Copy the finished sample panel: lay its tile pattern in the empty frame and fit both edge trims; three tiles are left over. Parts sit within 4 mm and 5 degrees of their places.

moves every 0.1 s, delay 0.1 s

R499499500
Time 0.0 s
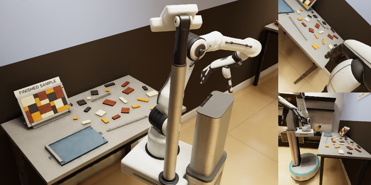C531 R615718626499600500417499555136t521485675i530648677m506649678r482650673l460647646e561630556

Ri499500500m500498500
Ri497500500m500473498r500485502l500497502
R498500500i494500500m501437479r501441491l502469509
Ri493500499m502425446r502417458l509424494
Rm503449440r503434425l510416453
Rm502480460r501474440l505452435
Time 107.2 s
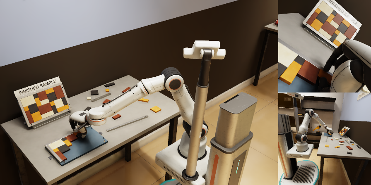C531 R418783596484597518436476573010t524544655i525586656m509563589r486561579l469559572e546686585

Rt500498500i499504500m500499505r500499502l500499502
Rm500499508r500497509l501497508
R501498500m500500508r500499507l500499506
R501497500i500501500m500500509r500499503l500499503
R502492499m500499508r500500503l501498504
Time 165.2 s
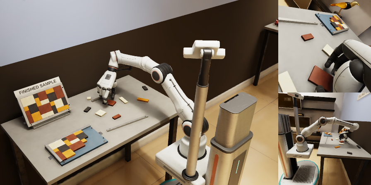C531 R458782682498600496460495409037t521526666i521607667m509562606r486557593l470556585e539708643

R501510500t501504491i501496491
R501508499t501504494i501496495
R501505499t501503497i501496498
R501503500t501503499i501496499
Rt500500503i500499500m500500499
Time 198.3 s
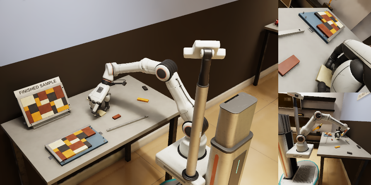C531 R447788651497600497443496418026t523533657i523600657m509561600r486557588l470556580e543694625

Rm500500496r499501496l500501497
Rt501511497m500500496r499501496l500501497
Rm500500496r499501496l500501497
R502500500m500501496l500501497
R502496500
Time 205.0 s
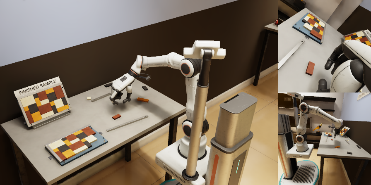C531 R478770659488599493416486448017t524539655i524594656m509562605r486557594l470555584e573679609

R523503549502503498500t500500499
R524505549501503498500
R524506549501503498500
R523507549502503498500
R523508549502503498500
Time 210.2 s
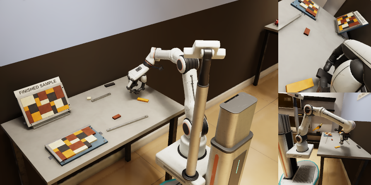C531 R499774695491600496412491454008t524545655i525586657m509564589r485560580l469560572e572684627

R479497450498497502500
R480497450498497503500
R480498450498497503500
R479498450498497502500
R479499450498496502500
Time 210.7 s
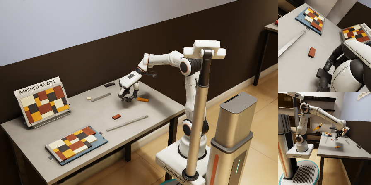C531 R486773667489599493415487449008t524545655i525586657m509564589r485560580l469560572e574679613

R479500451498496503500
R479500450498497503500
R480500450498497503500
R479501450498497503500
R479502450498497503500
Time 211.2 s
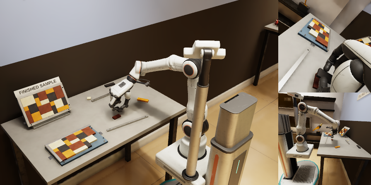C531 R473773640486599491419483444008t524545655i525586657m509564589r485560580l469560572e576678603

R479502449498496503500
R480502451498496503500
R479503451498497503500
R479503450498497503500
R480503451498497503500
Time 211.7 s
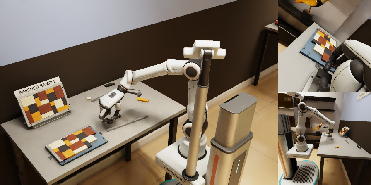C531 R460775612484598488423480439008t524545655i525586657m509564589r485560580l469560572e576677599

R480503454498497503500
R484502463498498503500
R489501473498498502500
R494500486498499502500
hold
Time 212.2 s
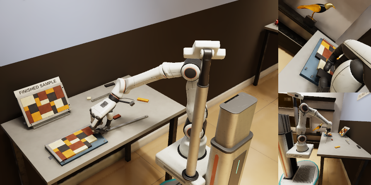C531 R451777593483597485426478436008t524545655i525586657m509564589r485560580l469560572e572678598

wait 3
R501499500
hold
R501498501
hold
R501499501
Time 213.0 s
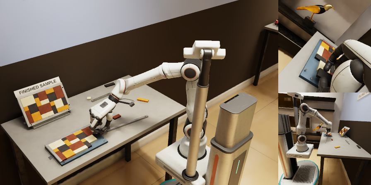C531 R450777592482597484427476436008t524545655i525586657m509564589r485560580l469560572e572678598

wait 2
R498504498
R494508496
R495510496t502510496r500501499
R499508499
R500507501
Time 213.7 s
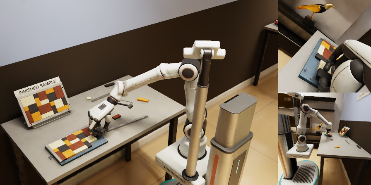C531 R448780591482597484427476436008t524545655i525586657m509564589r485560580l469560572e569678599

R498504501
R497501501
R496500501t501508497i501493497
R497500501t500503499i500498499
R498499502t499500500i500501500
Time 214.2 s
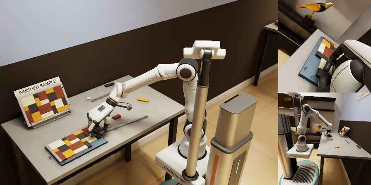C531 R447783591482597484427476436008t526545655i526586657m509564589r486561579l469560572e567679600

R499498502t499499500i500502500
R500497500t500497500i500502500
Rt499496500i499505500m500499504r500499502l500499502
Rt499498500m500499508r501495505l502496504
Rm500499508r500497508l501498506
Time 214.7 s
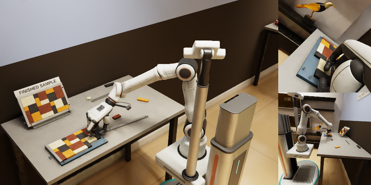C531 R446782591482597484427476436012t525542655i525589657m509564590r486561580l468559572e566679600

Rm500500509r500499505l501497505
R501498501m500499508r500500503l501499507
R502491501m499499506r500500503
R503483503500501500500t500498500i500502500l500501504
R507478509500506500500m500500502r500500503l500500502
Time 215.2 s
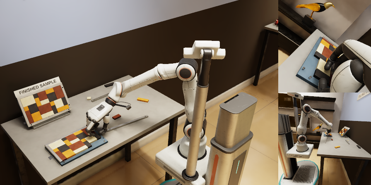C531 R446781591482597484427476436014t524542655i524592657m509562604r486557588l470555582e567679600

R512479516501511500500t500498500r500500503
R515486521501516499500r500500503
R516494524501518499500r500500503
R517497525501518499500
R517497525501519498500
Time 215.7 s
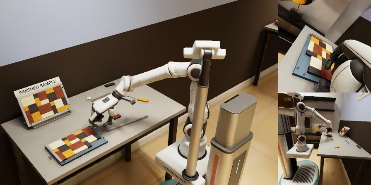C531 R452772600480597489414477454017t524539655i524594657m509562606r486557593l470555584e581677595

R517498525501519498500
R517498525502518499500
R517498525502519499500
R517498525501519498500
R516499525501518498500
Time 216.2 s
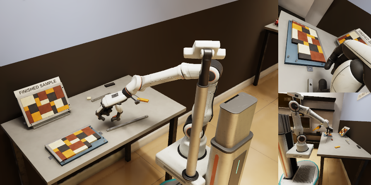C531 R461771614479598497403479488017t524539655i524594657m509562606r486557594l470555584e596677590

R516499526501519498500
R516499526501519498500
R516499526502518498500
R516500525502518497500
R516500525501518497500
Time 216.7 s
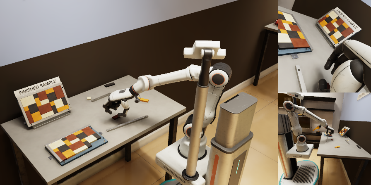C531 R470771626482598502404482520017t524539655i524594657m509562606r486557594l470555584e606679585

R515500526501518498500
R516499528501519498500
R516499528501519498500
R516499527501519498500
R516501527501519498500
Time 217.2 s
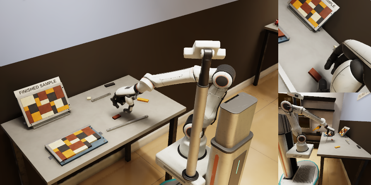C531 R480770641487599507418485555017t524539655i524594657m509562606r486557594l470555584e609681583

R516501527501519498500
R516502527500519498500
R516503527500519498500
R516504527500519498500
R516504526500519498500
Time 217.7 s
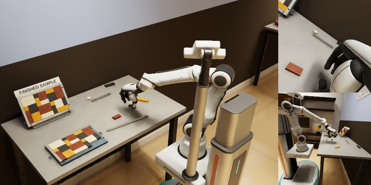C531 R489772655491599509442488581017t524539655i524594657m509562606r486557594l470555584e607680583

R516505526500519498500
R516506527500519498500
R515506527500519498500
R516507527500519498500
R516508526500519499500
